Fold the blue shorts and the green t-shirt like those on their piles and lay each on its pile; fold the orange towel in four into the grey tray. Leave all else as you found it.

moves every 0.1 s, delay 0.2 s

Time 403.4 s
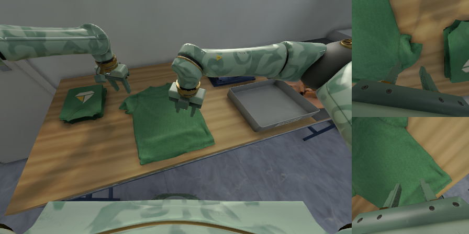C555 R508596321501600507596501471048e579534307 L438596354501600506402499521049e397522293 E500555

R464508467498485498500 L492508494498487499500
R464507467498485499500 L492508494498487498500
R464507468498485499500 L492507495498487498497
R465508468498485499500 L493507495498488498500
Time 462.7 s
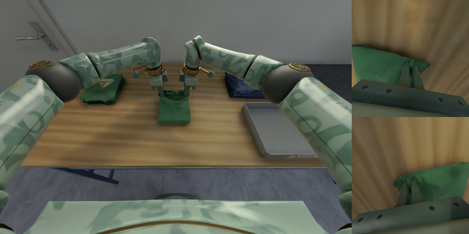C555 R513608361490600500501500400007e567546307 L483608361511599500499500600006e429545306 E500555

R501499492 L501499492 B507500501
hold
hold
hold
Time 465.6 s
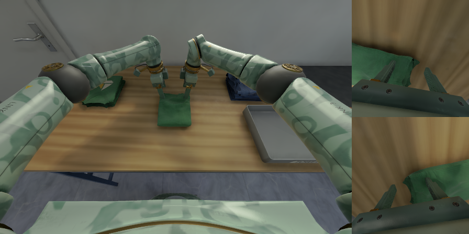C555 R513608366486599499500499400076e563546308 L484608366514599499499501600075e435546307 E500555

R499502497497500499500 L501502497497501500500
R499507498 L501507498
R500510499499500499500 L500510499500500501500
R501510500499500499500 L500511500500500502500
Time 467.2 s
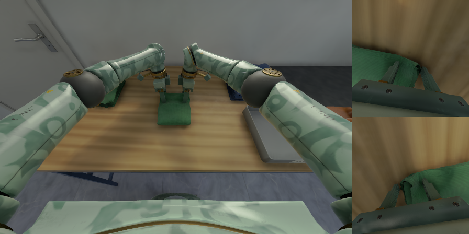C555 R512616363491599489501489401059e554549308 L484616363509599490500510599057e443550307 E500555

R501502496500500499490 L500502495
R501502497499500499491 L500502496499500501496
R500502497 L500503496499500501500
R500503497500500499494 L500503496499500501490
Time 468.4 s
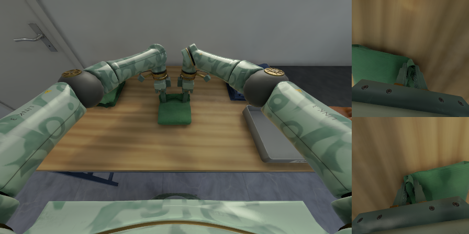C555 R512615359494599486501486401019e556549308 L484615359507599485500515599017e442550307 E500555

R500505496499500500493 L499505497499500501493
R500505498499500500494 L500505498500500500494
R500505499500500500494 L500505499500500500494
R500505499500499500495 L499505499500500500495
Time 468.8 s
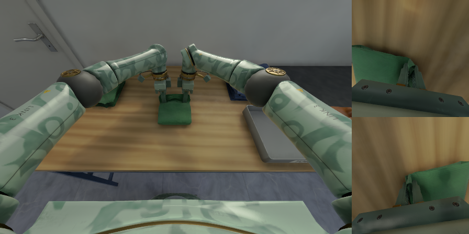C555 R512615358495599485501485401011e557549308 L484615358506599484500516599011e441550307 E500555

hold
hold
hold
hold
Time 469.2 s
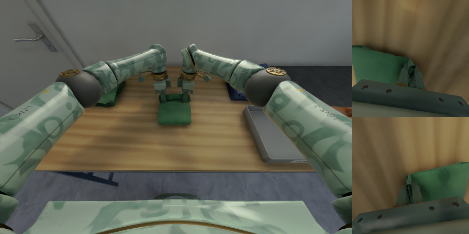C555 R512615358495599485501485401010e557549308 L484615358506599485500515599010e440550307 E500555

R500500498501500500500 L500500499
R500495498 L500495498501500500500
R500492498502500501500 L500491498502500499500
R500489497502500501500 L499489497503500499500
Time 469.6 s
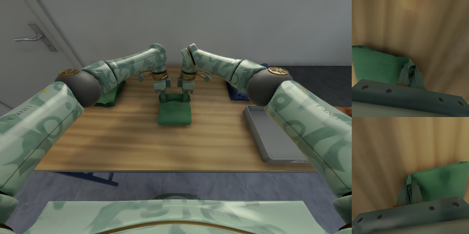C555 R512614357495599486501486401009e558549308 L484614357506599485500515599009e440549307 E500555

R501487497502501501500 L499487498503500499500e488490501
R500486497502501501500 L500486498
R500484496503500501500 L500484496502500499500
R500482494503500500500 L500482494503500499500
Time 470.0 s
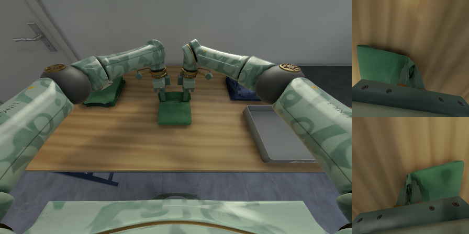C555 R512610356493599489501489401009e563547308 L484610357507599489500511599009e435547307 E500555

R501480492503500500500 L499480492504500499500
R501480491503500501500 L499480492503500500500
R500480492503500501500 L500480492503500500500
R500482493502500501500 L500482493502500499500
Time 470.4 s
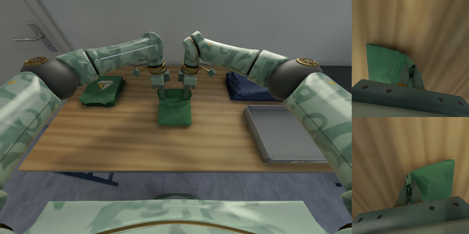C555 R512602354493600494501494400009e569543308 L484602354508599494500506600009e429542307 E500555

R500489495 L499488496
R500496498 L500496498
hold
hold
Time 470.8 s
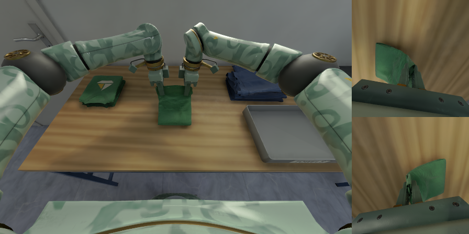C555 R512596352491600496501496400009e574540308 L484596352509600496500504600009e425539307 E500555

L500500499501500500500
hold
hold
R500498499 L499498499
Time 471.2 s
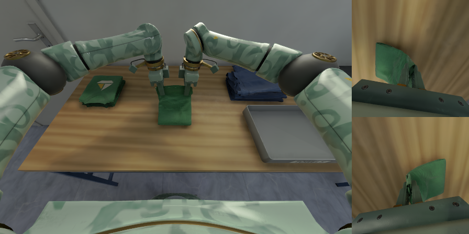C555 R512596352491600496501496400009e574540308 L484596352509600496500504600009e425538307 E500555

R500490495502500500500 L499490495501500500500
R501481491503500500500 L500480491503500500500
R501476488503500500500 L500476489503499500500
R501476488503500499500 L500476489503500500500
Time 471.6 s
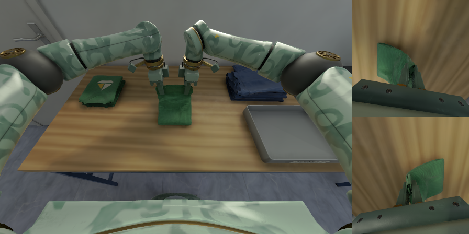C555 R512594350491600498501498400009e574539308 L484594351509600498500502600009e424538306 E500555

R501477489502500499500 L499477490502500500500
R500476490502500500500 L499476489502500501500
R500476489503500500500 L499476489503500501500
R501476489503500500500 L500476490503500500500
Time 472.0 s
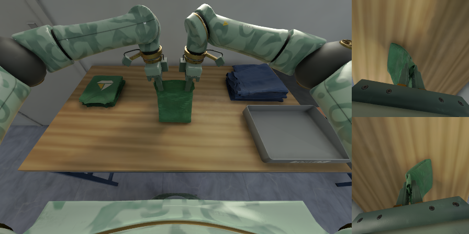C555 R512584346491600502501502400009e579534307 L484584346509600502499498600008e419531305 E500555

R500476493503500500500 L500475493503500500500
R500476497503500500500 L500475497504500500500
R500475499504500500500 L500475499504500500500
R500475499504500500500 L500475500504499500500
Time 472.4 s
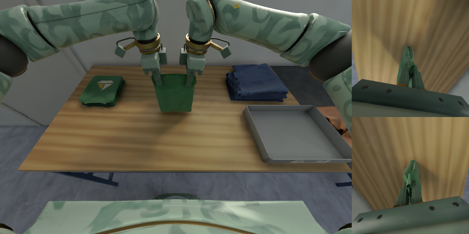C555 R512573343491599507500507400009e581528306 L484573343509599507499493600008e417524304 E500555

R501475500504500500500 L500475500504500500500
R501475500504500500500 L499475499504500500500
R500475499504501499500 L499475499504500500500
R500476499504501499500 L500477499504500500500
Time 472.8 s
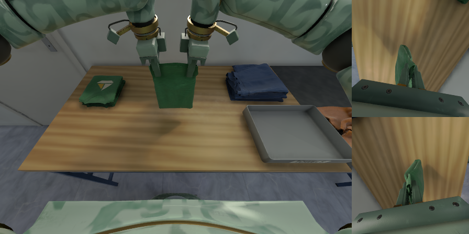C555 R512563343491599513500513401009e582522305 L484563343509599513499487599008e416518302 E500555

R500485499503500500500 L500485499503500500500
hold
hold
hold
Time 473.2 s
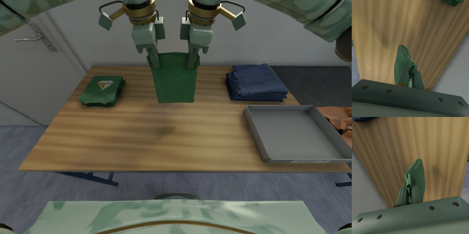C555 R512555343491598517500517402009e582517305 L484555343509598517499483598008e416513301 E500555

hold
hold
hold
hold
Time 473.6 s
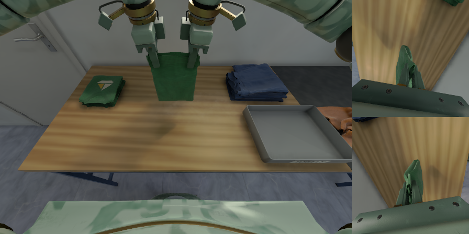C555 R512555343491598517500517402009e582517304 L484555343509598517499483598008e416513301 E500555

hold
hold
hold
hold
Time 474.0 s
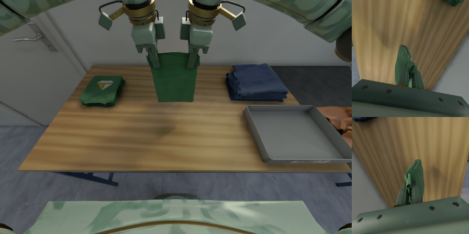C555 R512555343491598517500517402009e582517304 L484555343509598517499483598008e416513301 E500555

B500501500
B500506500
B500514500
B500523500
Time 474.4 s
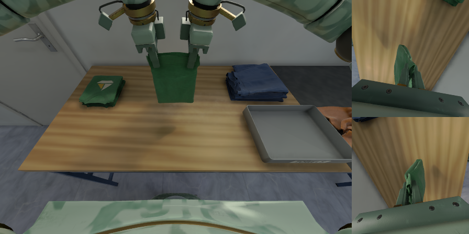C555 R512555343491598517500517402009e582517304 L484555343509598517499483598008e416513301 E500555

B500531500
B500538500
B500545499
B500550499
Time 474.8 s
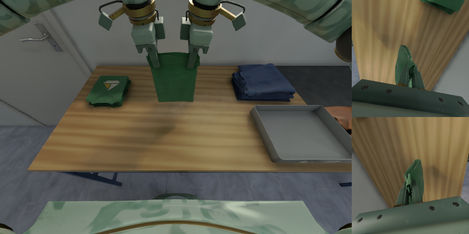C555 R512555343491598517500517402009e584517304 L484555343509598517499483598008e418513301 E500555

B500555499
B501559500
B501562500
B500563500
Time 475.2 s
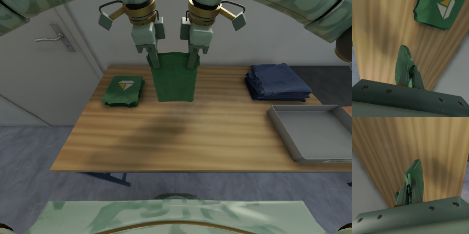C555 R512555343491598517500517402009e585517304 L484555343509598517499483598008e419513301 E500555

B500563499
B500562499
B500560500
B500556500
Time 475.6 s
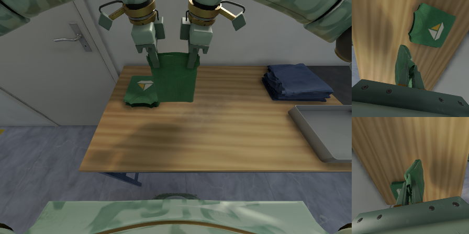C555 R512555343491598517500517402009e585517305 L484555343509598517499483598008e419513301 E500555

B500552500
B500547499
B500541499
B500534500
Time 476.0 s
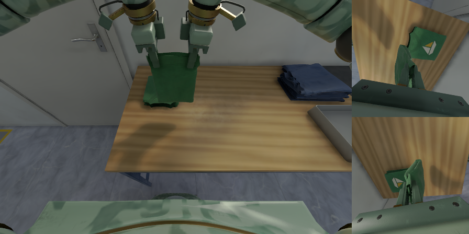C555 R512555343491598517500517402009e585517304 L484555343509598517499483598008e418513301 E500555

B500526500
B500517500
B500509500
hold
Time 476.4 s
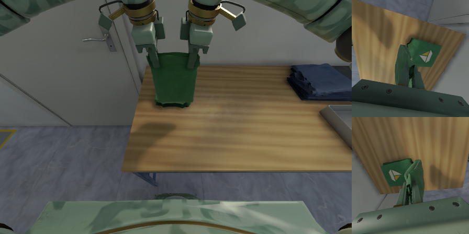C555 R512555343491598517500517402009e583517304 L485555343509598517499483598008e417513301 E500555

hold
hold
hold
R500499501 L500499501
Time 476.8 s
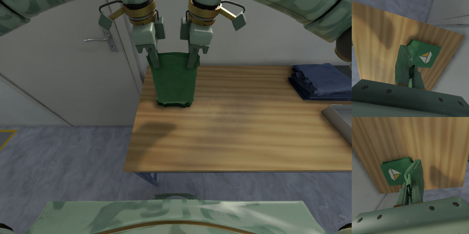C555 R512555343491598517500517402009e582517304 L484555343509598517499483598008e416513301 E500555

R500499510503500500500 L500499510503500500500
R500500520506500500500 L500500519506500500500
R500500525508500500500 L500500524508499500500
R500500525508500500500 L500500525508499500500
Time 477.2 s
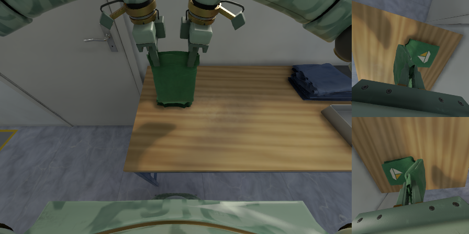C555 R512555346491598520500520402009e581517305 L484555346509598520499480598008e416513301 E500555

R500499525508500500500 L500499525508499500500
R500499525508501500500 L500499525509499500500
R500499525509501500500 L500499525509499500500
R500499525509500500500 L499499526508500500500
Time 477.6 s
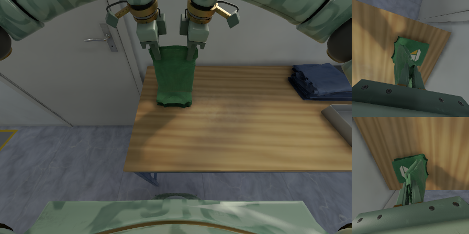C555 R512555357491595530500530405009e579517305 L484555357508595530498470595008e419516303 E500555

R500499525508500501500 L500499525508500500500
R500499525508500501500 L500499525509499500500
R500499525508500500500 L500500526509499500500
R500500525508500500500 L500501526508500500500
